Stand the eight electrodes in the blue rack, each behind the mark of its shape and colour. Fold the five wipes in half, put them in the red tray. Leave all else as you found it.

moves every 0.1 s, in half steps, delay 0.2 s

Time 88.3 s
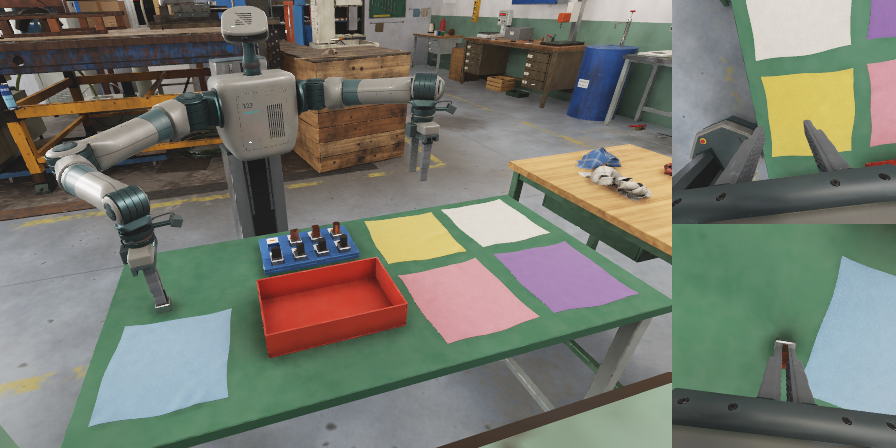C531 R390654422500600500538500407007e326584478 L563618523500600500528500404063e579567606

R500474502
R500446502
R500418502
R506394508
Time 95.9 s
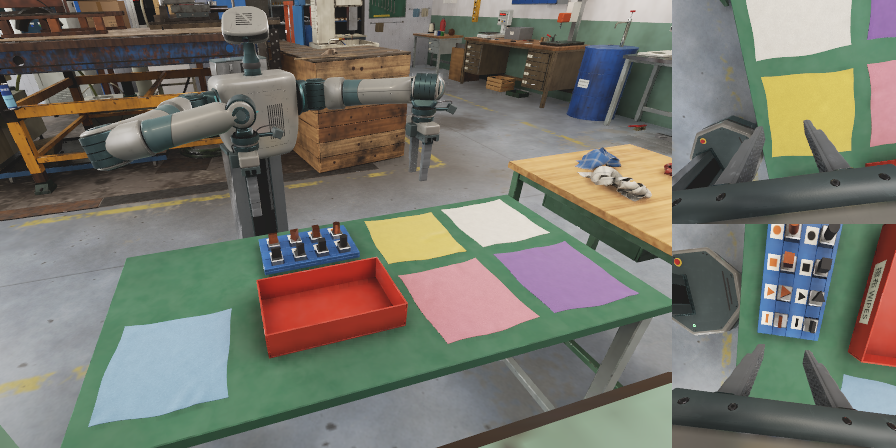C531 R442619476500600500529500404063e359568468 L563618523500600500528500404063e579567606

R490482493
R494490498
hold
hold
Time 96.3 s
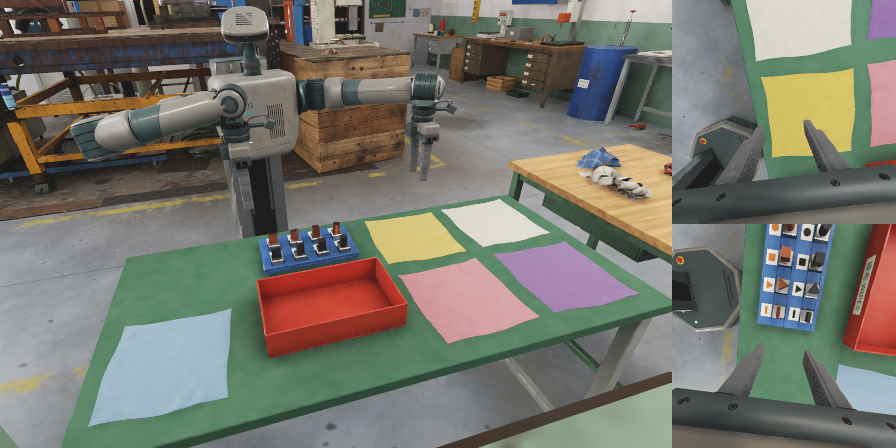C531 R439613473500600500529500404063e356564469 L563618523500600500528500404063e579567606

hold
hold
B504498498
B511495494
R498500498 B521490489
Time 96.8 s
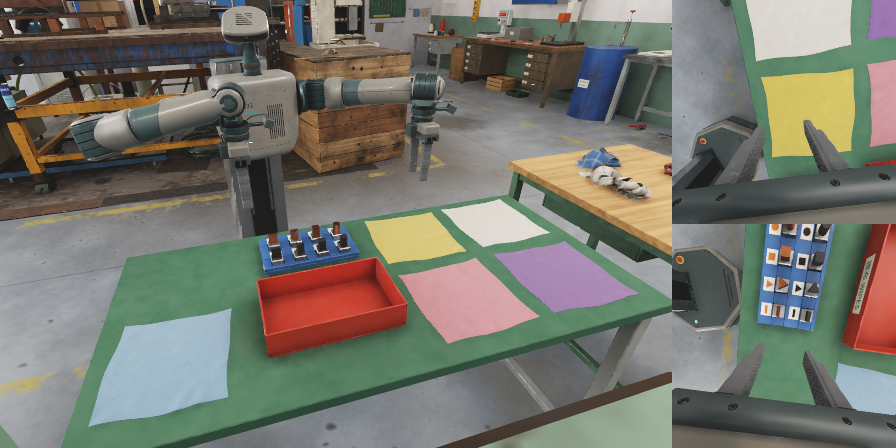C531 R439612473500600500529500404063e356564469 L563618523500600500528500404063e579567606

B530485484
B538480479
B544477475
B549474473
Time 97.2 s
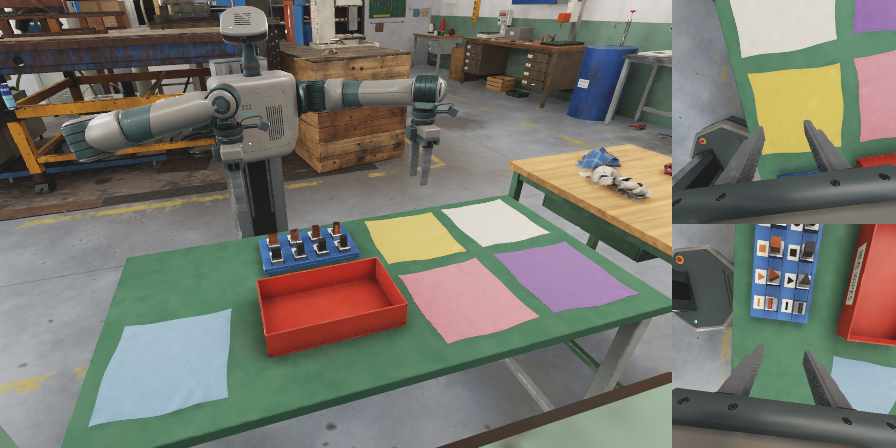C531 R435612464500600500526500403063e352564462 L561618512499600499526500403063e579567592

B552473472
B554472471
B553472470
B551473471
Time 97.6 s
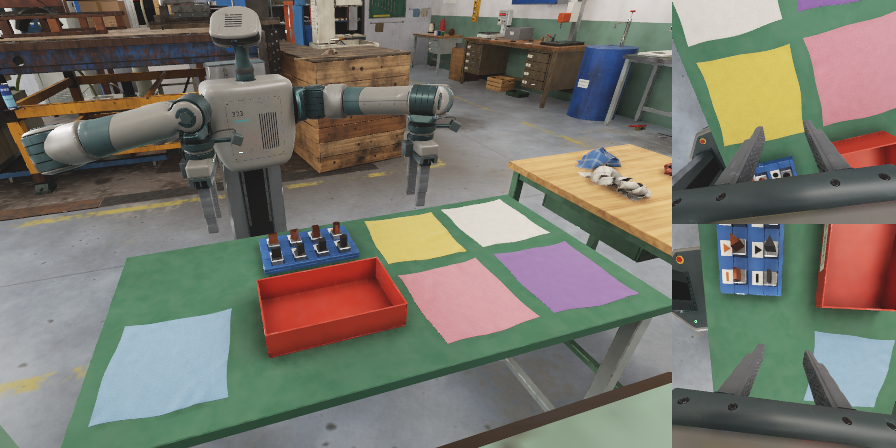C531 R424613440500600500519500402063e341564445 L553618478500600500518500402063e577567558

B547476473
B542479477
B536482481
B528486485
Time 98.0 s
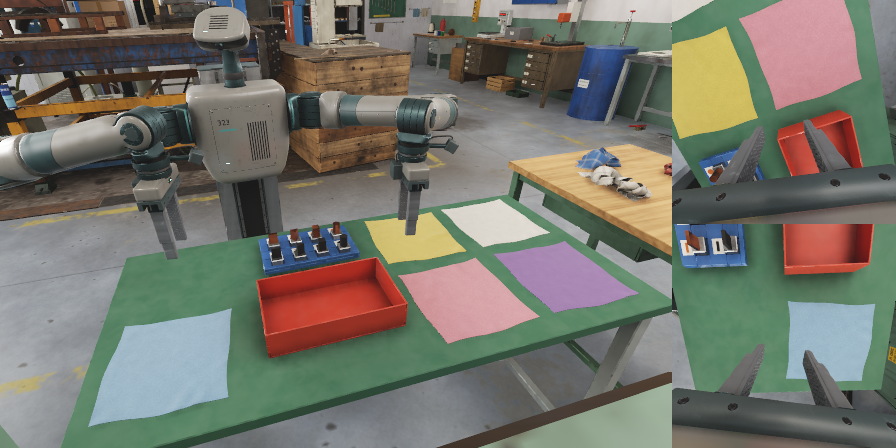C531 R410613416500600500511500401063e328564428 L541618442500600500510500400063e573567521

B518491489
B508496495
hold
hold
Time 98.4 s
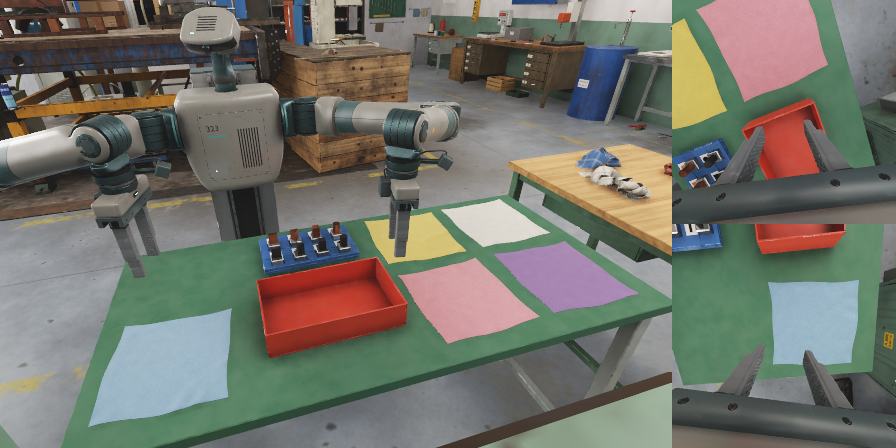C531 R401613402500600500506500400063e320564419 L534618423500600500505500400063e569567500

hold
hold
hold
hold
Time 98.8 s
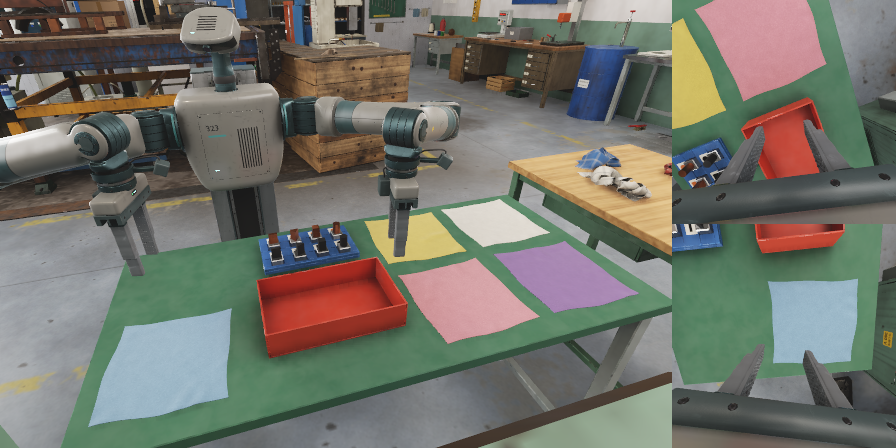C531 R401612403500600500506500400063e319564419 L534617424500600500505500400063e569567499

hold
hold
hold
hold
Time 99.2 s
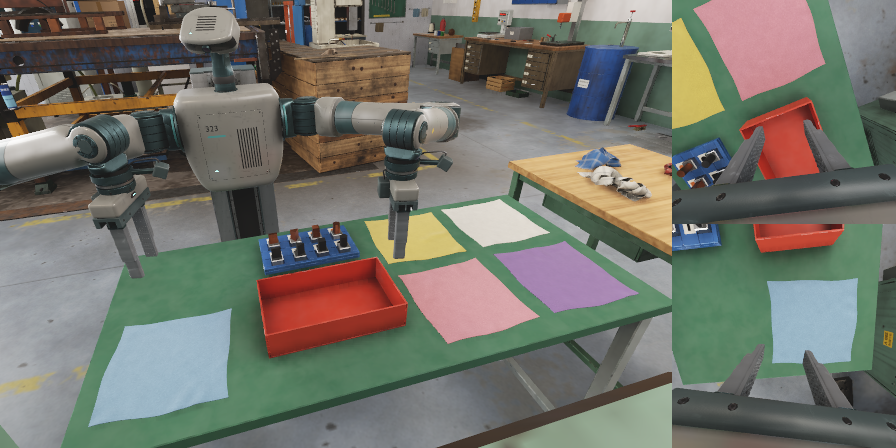C531 R401613403500600500506500400063e319564418 L534618423500600500505500400063e568567499

R496502498 L490500499
R494504494500498500500 L476500493
R489510485500496500500 L449502487500498500500
R485516477500494500500 L425504476500496500500
R480522467500494500500 L400506468500494500500
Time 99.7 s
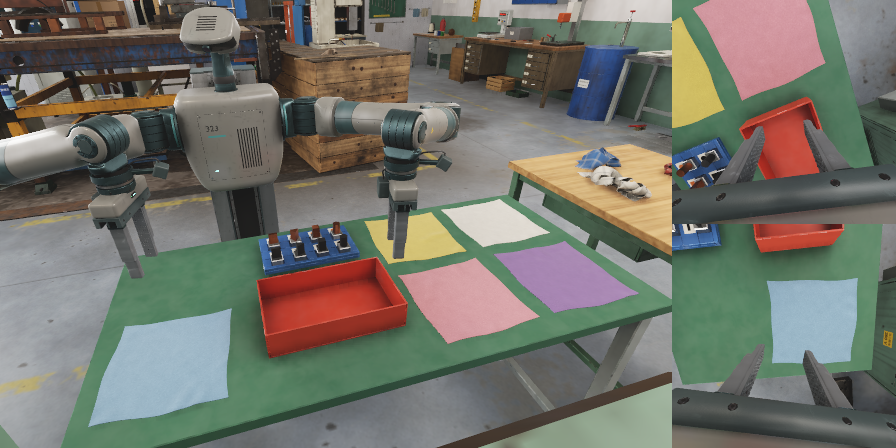C531 R401613402500600500506500400063e319564418 L533618423500600500505500400063e568567499

R476528461500492500500 L384508463500494500500
R474530457500492500500 L373508459500494500500e435498416
R473530455500490500500 L369510459500494500500e431496418
R473528455500490500500 L369510459500494500500
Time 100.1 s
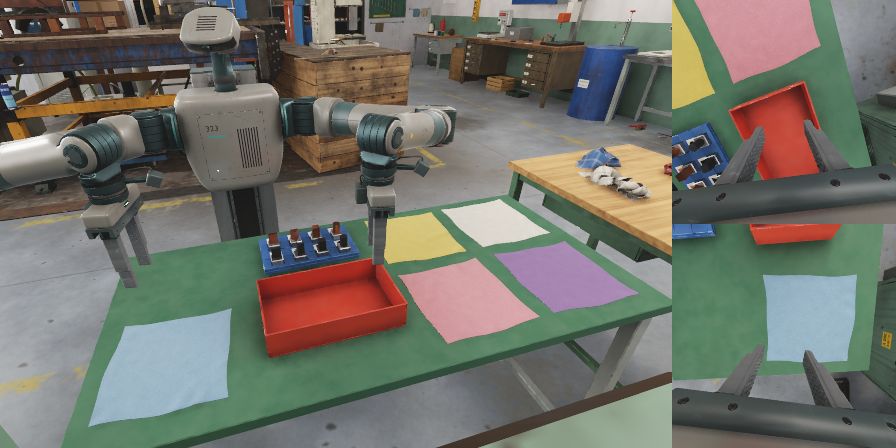C531 R398616398500600500509500400063e318566419 L519619418500600500508500400063e562568490

R473530455498490500500 L369508459498494500500
R474532457498492500500 L369508459498494500500
R476534459498492500500 L369510459498494500500
R476536461498490500500 L369510459500492500500
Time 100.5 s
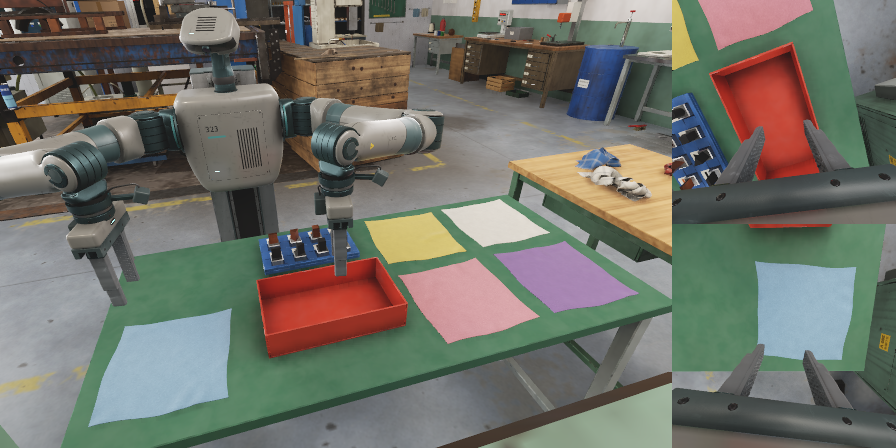C531 R394621390500600501515501401063e316570419 L499621411500600500511500401063e551567477

R478538463500490500500 L369510459e398500426
R480544467500490500500 L369510459500494500500e392496430
R484546471500492500500 L369510459498494500500
R487550477 L371508459498492500500
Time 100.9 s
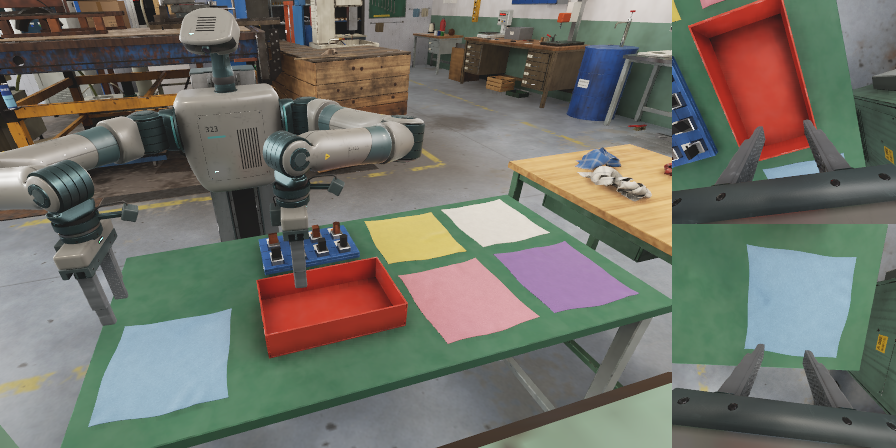C531 R390627384500600500520501402063e315573420 L478622404500600500515500401063e537567464

R489552481 L371508459
R491554484 L371510459498492502500
R493558490498500500500 L373516459
R496558494 L382534463498494500500
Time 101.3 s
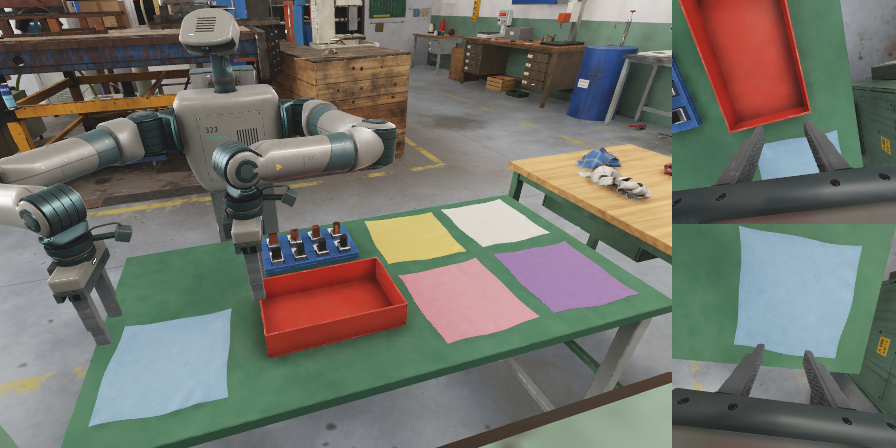C531 R388636378500600501523501403063e314578420 L455624396501600500519500402063e514567452

R500558498e500526502 L394558466500494500500e388528470
R500556502e504524500 L423584476
R502554502e504520500 L451600485
R502550504 L476606493
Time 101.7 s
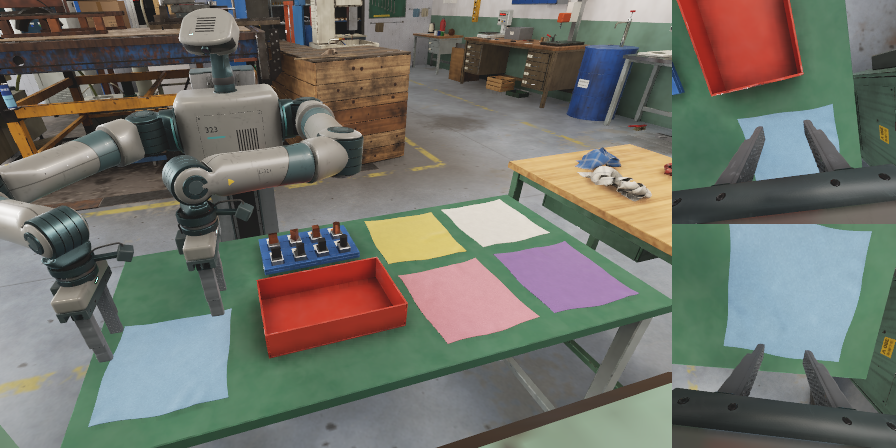C531 R387644377500600501523501403063e314581420 L438629390500600501522500402063e500569448

R502544502 L490600499
R502538502 L498588502
R500534502 L500576504
R500528504 L502562504
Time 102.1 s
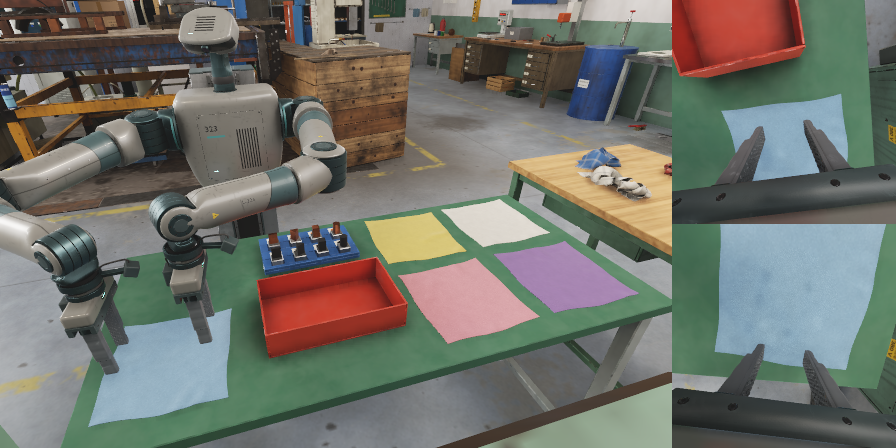C531 R387653377500600500523500403063e314584421 L432645388501600501523501403063e493578446

R500520504 L502550502
R502512502 L502534502498500500500
R502508502 L500524502
hold
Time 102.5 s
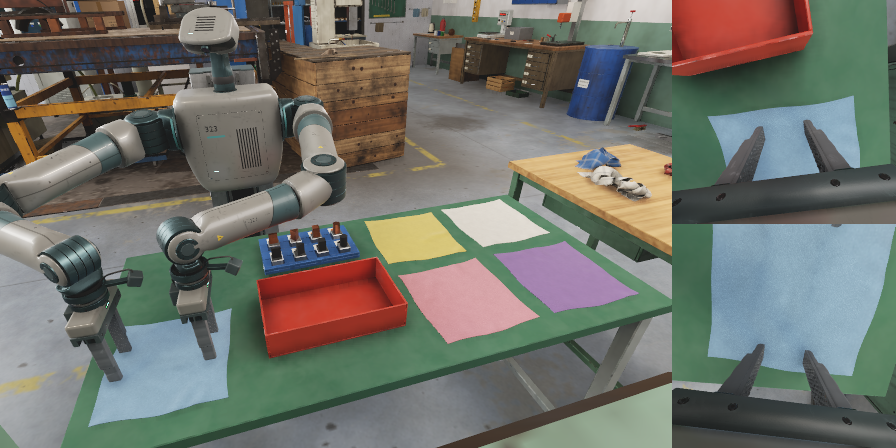C531 R387658377500600500523500403063e314587421 L432656388500600501523500403063e493585446

L502504502
hold
hold
hold
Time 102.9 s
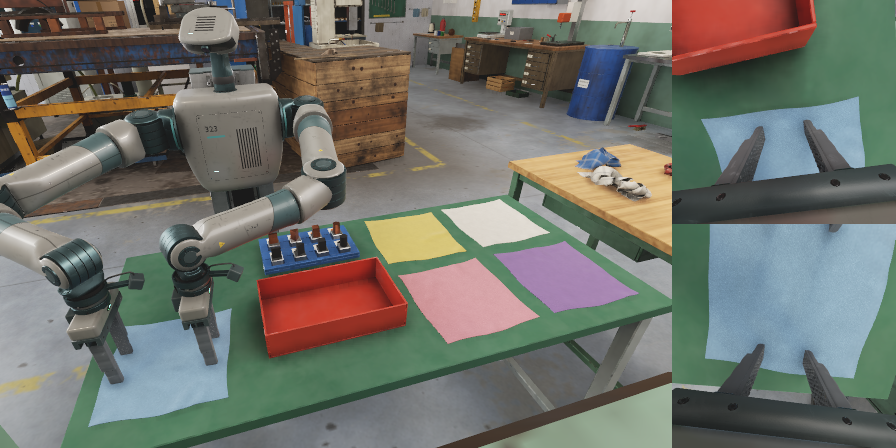C531 R387660377500600500523500403063e314587421 L432660388500600500523500403063e493587447

hold
hold
R502496504
hold
hold
R502498502
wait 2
R500502502 L500502504
R500508502 L500508504
R500514502 L500512504
R502514502 L502512502
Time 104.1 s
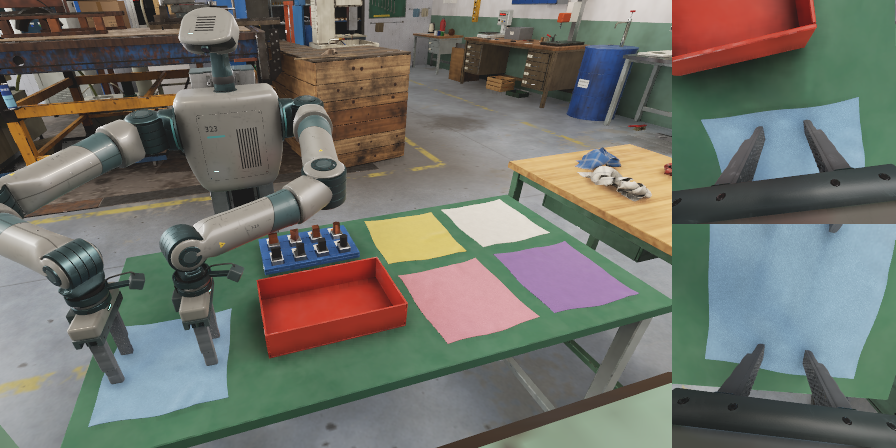C531 R387660377500600500523500403063e314587421 L432660388500600500523500403063e493587447

R502512504 L502510502
L502510502
R502508502
L502508502
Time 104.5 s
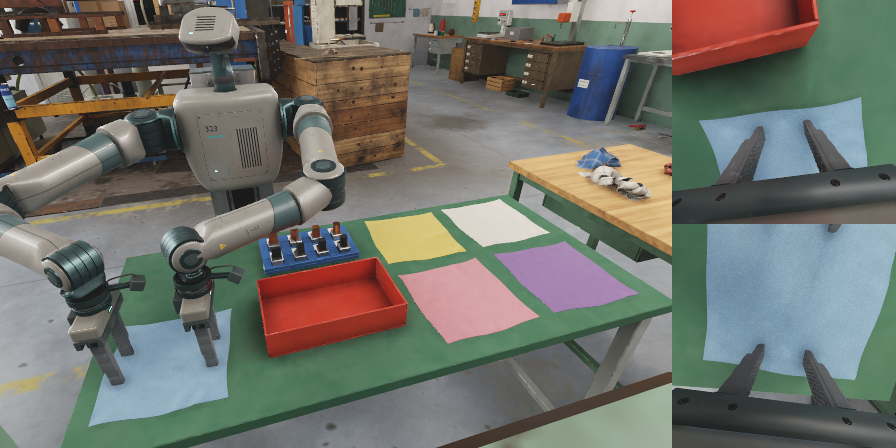C531 R387661377500600500523500403062e314588421 L432661388500600500523500403063e493588447

R502506502
L502506502
hold
R502504504
hold
L502504502
R502504504500500500493 L502504502500500500492
hold
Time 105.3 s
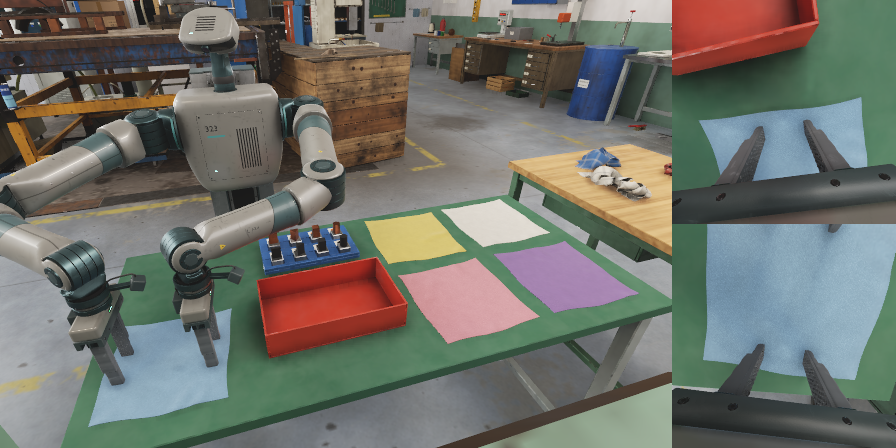C531 R387661377500600500523500403062e314588421 L432661388500600500523500403063e493588447

hold
L502506502
R502504502502500500490 L502506502500500500492
R502504502502500500490
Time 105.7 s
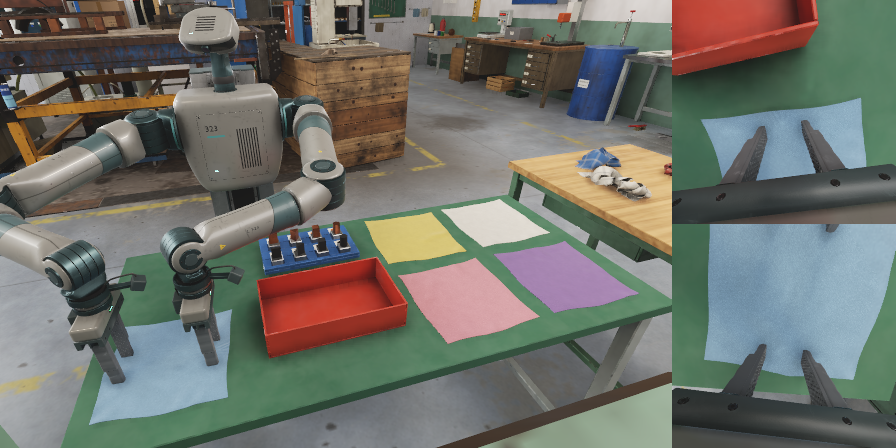C531 R387661377499600500523500403057e314588421 L432661388501600500523500403056e493588447

hold
hold
R500506504500500500494 L500504504500500500490
L500506504500500500490
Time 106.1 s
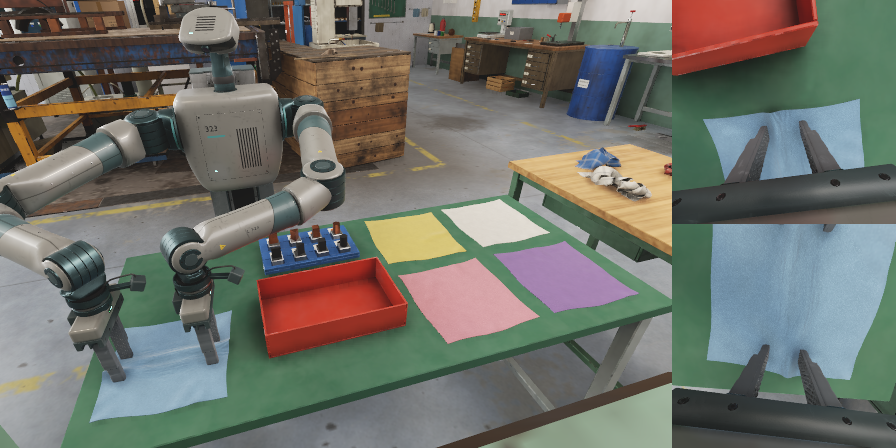C531 R387661377500600500523500403047e315588421 L432661388501600500523500403049e493588447

R500506504
R500504504
R500504504500500500491 L502504504500500502494
R500506504
